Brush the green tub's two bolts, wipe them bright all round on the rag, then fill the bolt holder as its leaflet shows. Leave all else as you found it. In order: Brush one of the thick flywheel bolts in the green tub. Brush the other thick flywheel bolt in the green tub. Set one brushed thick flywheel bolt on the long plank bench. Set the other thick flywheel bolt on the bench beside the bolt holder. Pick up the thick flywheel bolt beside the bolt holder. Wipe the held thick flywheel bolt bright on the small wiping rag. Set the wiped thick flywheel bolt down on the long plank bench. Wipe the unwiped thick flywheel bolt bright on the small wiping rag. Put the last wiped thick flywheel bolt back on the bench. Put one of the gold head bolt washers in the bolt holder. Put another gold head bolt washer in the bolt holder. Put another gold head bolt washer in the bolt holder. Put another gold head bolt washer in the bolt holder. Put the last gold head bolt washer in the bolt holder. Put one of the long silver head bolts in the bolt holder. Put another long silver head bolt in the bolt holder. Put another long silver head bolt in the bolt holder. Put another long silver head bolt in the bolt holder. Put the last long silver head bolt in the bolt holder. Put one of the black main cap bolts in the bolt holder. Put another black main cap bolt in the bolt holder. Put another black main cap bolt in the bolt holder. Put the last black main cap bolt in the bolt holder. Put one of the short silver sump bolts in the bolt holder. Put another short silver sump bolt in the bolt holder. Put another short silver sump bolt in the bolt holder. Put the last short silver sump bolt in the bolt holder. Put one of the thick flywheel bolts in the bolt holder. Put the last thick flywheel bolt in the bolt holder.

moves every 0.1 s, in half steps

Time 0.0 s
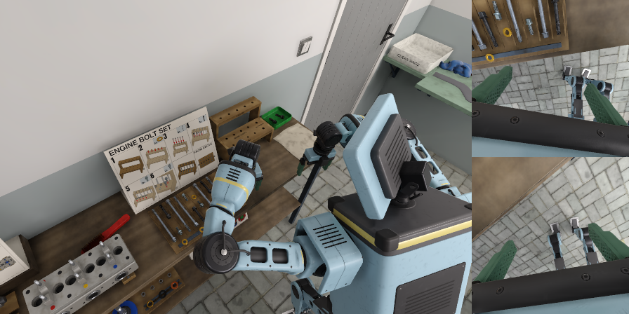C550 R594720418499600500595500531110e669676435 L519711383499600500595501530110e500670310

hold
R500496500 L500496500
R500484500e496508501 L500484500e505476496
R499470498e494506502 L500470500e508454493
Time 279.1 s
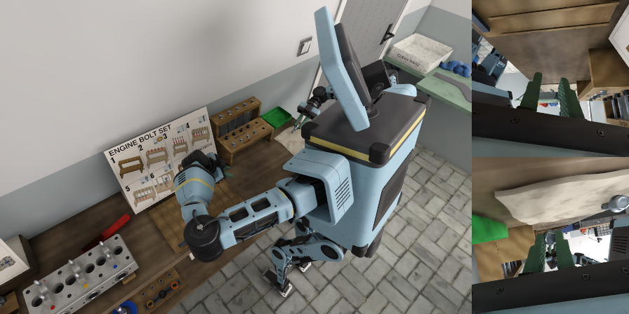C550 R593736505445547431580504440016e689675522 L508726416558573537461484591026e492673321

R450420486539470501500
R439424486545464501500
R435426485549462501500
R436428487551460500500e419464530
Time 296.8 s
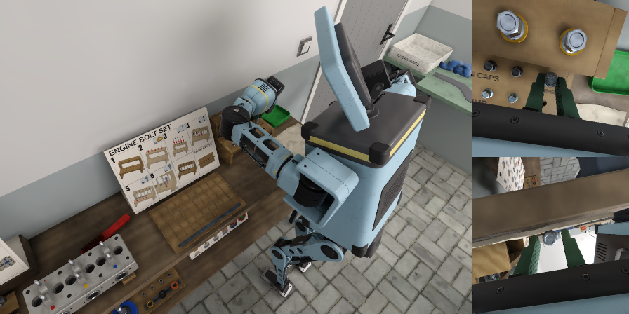C550 R614746489441543431576500435026e702669516 L539720497480596521576501565017e510660419

L500538500
L498530501e502510499
L498516501
hold
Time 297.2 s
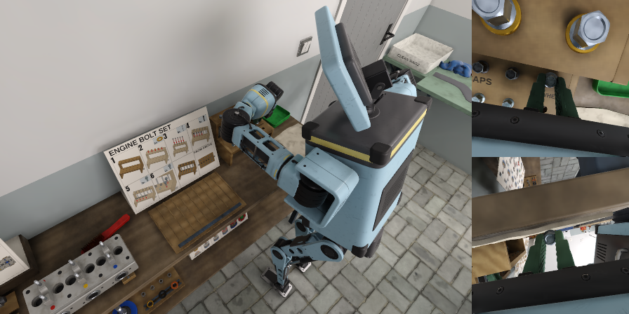C550 R614746489441543431576500435016e702669516 L539725496480596521576501565016e510662420

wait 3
L496508501
R499500503
hold
R497500503
hold
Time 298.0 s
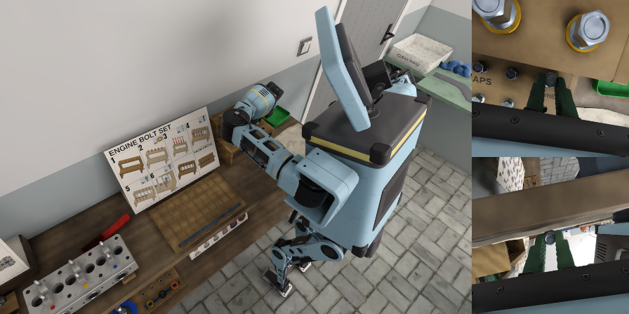C550 R614746489441542431576500435016e702670516 L539725496480596521576501565016e510663420

R499500503
hold
R501492502 L496508501499500498515
R498476501
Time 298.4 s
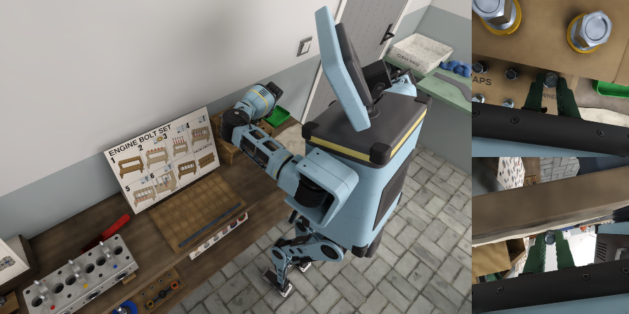C550 R614745489441543431576500435016e702669516 L539726496481596521576501565027e510663419

R487458498506494500500 L498500501
R468444495519484499500 L499480498
R449446493534472500500 L494464479500500500529
R433456492545466501500e454498532 L483456449497500499500
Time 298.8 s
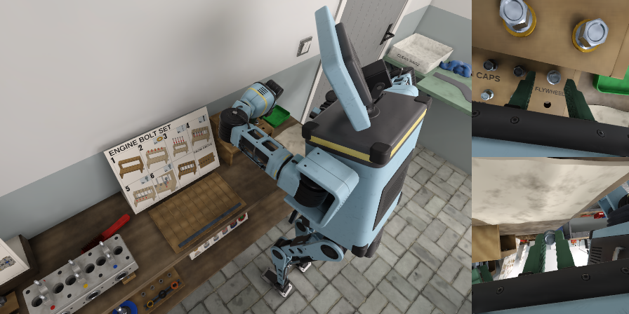C550 R606734488451556433585512448016e702667516 L538721493481596521576501565052e508661418

R425464493547462500500 L476460422
R421464495551460500500 L471466404497500497500e442474428
R423466494551462500500 L470470396497500497500e443474419
R424468496551462500500 L470472394497500497500e448480415
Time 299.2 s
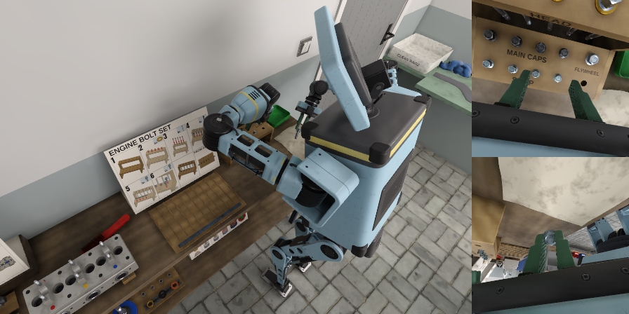C550 R589726487469579447595525482016e684665526 L532713472483597519576501565060e496655403

R425466498551462500500 L470474394495500498500e453486411
R423462498549462501500 L468470395495500498500e459482406
R421464499549462501500 L470472394496500495500e464484400
R421464499549462501500 L470472394496500495500
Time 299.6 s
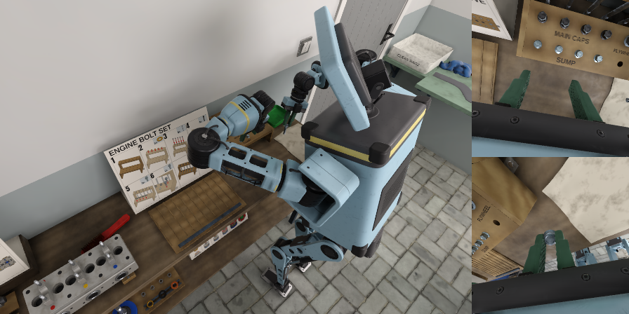C550 R572719487481595474595525521016e657658532 L525707449485597517576500565060e487652382

R422460501551462500500 L470470394495500498500
R422458501551462500500 L470470396495500498500
R422462501549462499500e386442467 L471474398
R422462501547462500500 L472476401497500497500
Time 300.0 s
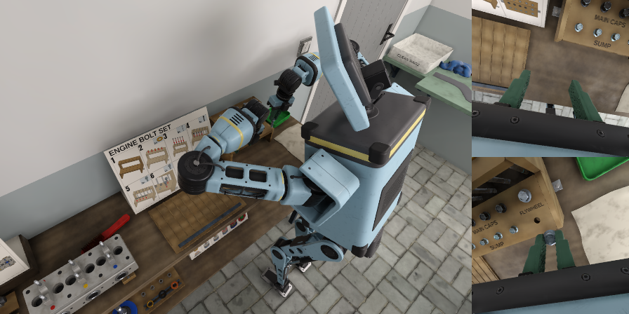C550 R555709487484598506584511554016e630647528 L519701427487598515576500565060e483650357

R436472500539470501500 L477478421497500497500
R461498499525482499500 L485486446497500497500
R484510502513492500500 L492492473
R494506502
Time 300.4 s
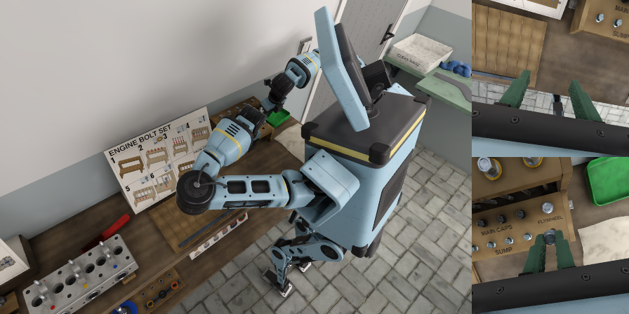C550 R547708487482596520576500565016e618642522 L516698417489598514576499565060e485651342

R500502500501498502500 L500498500
R500500500 L500500500
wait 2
L500500500
R502502499
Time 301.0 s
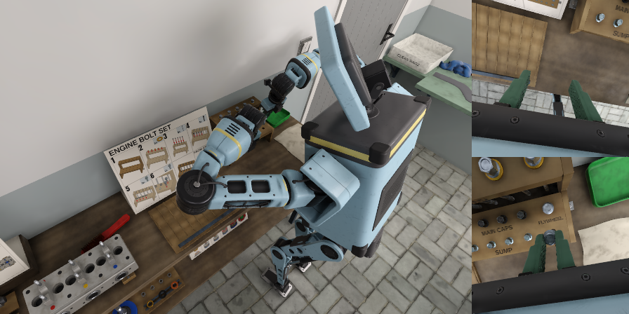C550 R547708487481596520576501565016e618642522 L516698417489598514576500565060e485651342

hold
hold
hold
R504510494
R507522491501502497500
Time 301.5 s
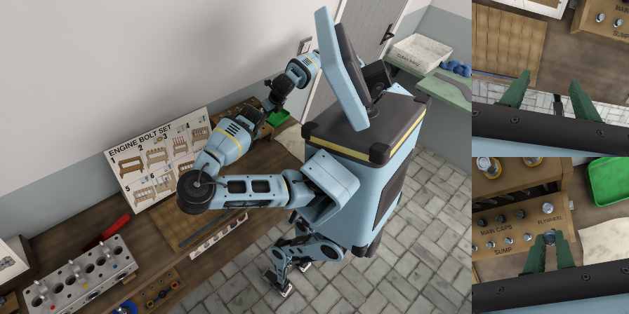C550 R548709486481596520576501565016e618643522 L516698417489598514576500565060e485650342

R504526494
R498522501
R498518505
R498516505
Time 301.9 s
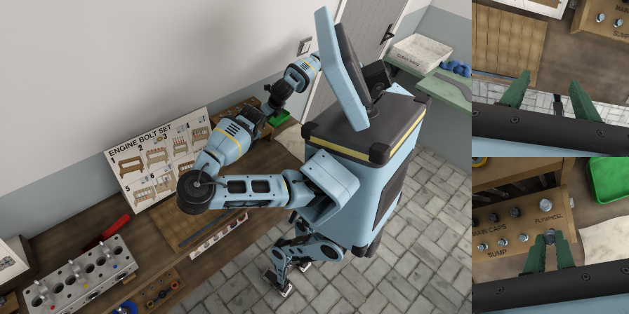C550 R548715486483596521576500565016e616646522 L516698417489598514576500565060e485650342

R499512503
R500510500
hold
hold
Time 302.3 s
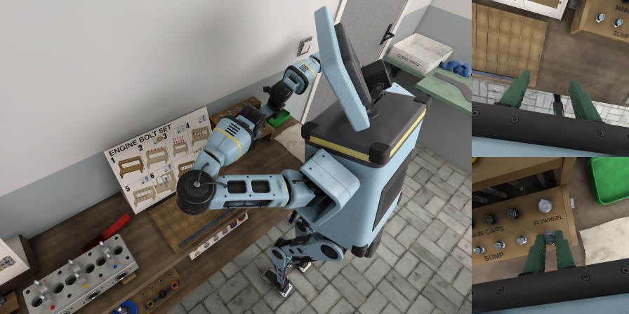C550 R548717486483596521576500565016e616647522 L516698417489598514576500565060e485650342

hold
R500516500
R500534500e493512498
R500538500
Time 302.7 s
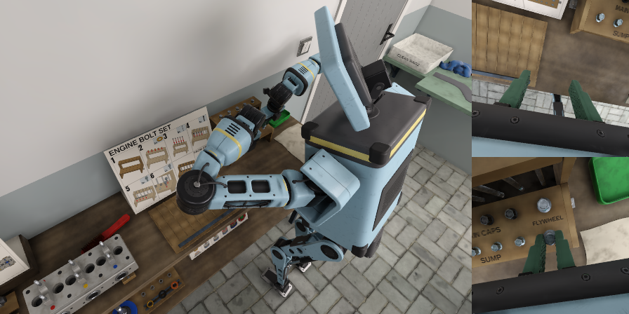C550 R548721486483596521576500565016e615648522 L516698417489598514576500565060e485651342

R499530498
R499518498
hold
hold
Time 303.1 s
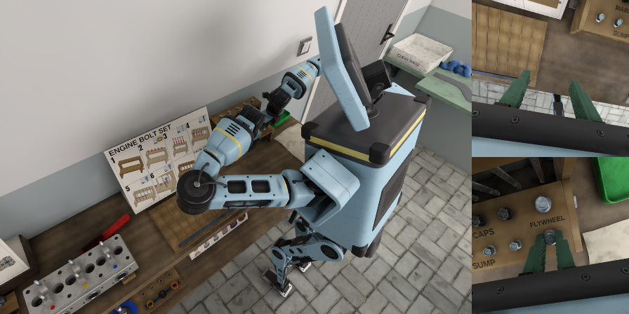C550 R548725486483596521576500565016e614651522 L516698417489598514576500565060e485650342

R502502499500500500515
hold
hold
hold
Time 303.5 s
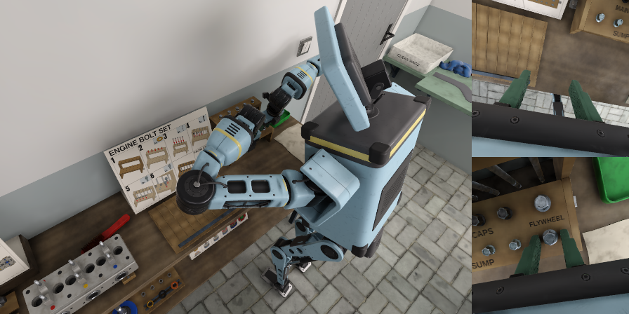C550 R548725486483596521576500565031e615651522 L516698417489598514576500565060e485651342

R500496500
R500484500
R506466498500500500529
R526444489
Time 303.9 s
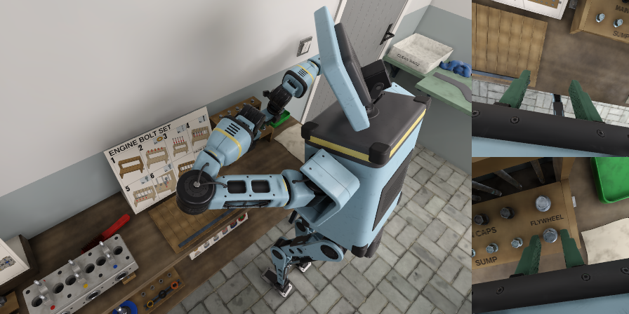C550 R548721486483596521576500565031e615649522 L516698417489598514576500565060e485651342

R546426479e530452506
R560422472501500502500e536446504
R564430470
R549448478
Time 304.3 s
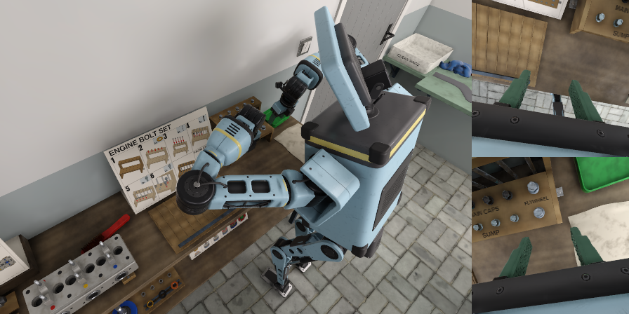C550 R560705480481596522576500565060e623639524 L516698417489598514576500565060e485651342

R529468487
R515484495
hold
R500500500
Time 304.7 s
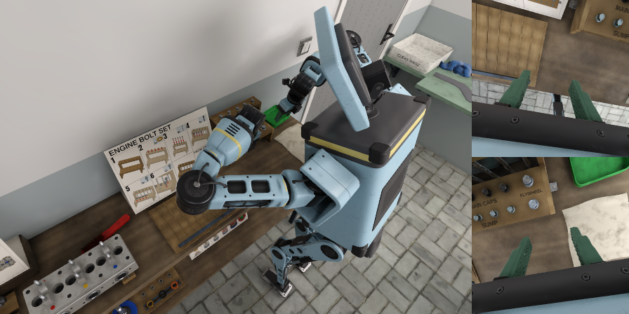C550 R564701479482596522576500565060e626636524 L516698417489598514576500565060e485651342

hold
hold
hold
hold
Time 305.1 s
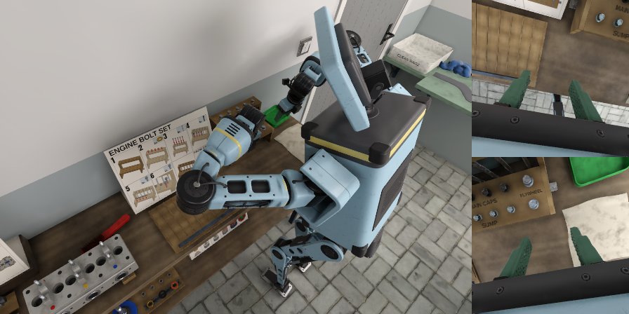C550 R564701479482596522576500565060e625636524 L516698417489598514576500565060e485651342

hold
hold
hold
hold
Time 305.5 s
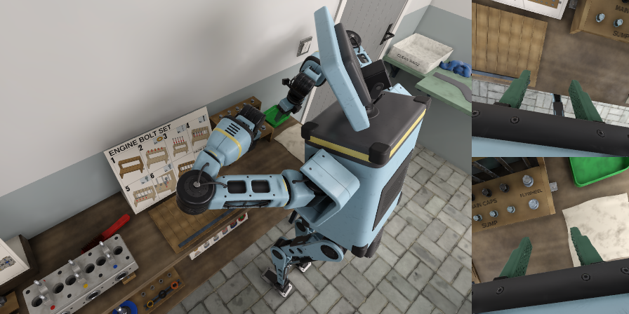C550 R564701479482596522576500565060e625636524 L516698417489598514576500565060e485651342

done
